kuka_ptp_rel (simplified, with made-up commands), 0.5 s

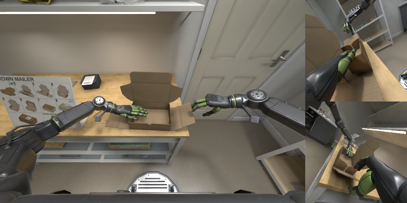R joints 54 77 -66 101 145 -52 -82, 418 -250 988, 11 44 -89, 21 86 46, 57, tips 15 11 124, 23 82 126, 6 84 126, -10 40 66, -21 39 60. L joints 50 47 -69 83 127 -57 -75, 436 123 864, -13 -39 -91, -10 92 -37, 29, tips 55 -104 74, 27 -144 97, 5 -153 102, -18 -145 97, -40 -123 85. Torso joints 455. Base. Head 0 48. Camera 96 -2 1423, 67 0 -74, 0 -100 0

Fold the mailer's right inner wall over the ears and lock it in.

R: PTP_REL {A1 -8.86, A2 -1.23, A3 1.17, A4 -10.55, A5 10.35, A6 -5.33, A7 -16.86}
R: GRIP(50.6)
R: SET_thumb({thumb_x 0.3, thumb_y -0.3, thumb_z -0.2})
R: SET_index({index_x 0.0, index_y -4.5, index_z -0.1})
R: SET_middle({middle_x 0.0, middle_y -0.3, middle_z -0.2})
R: SET_ring({ring_x 0.0, ring_y 0.0, ring_z 0.6})
R: SET_little({little_x -0.7, little_y 0.9, little_z 0.5})
L: GRIP(31.0)
L: SET_little({little_x 0.4, little_y -0.7, little_z -1.7})
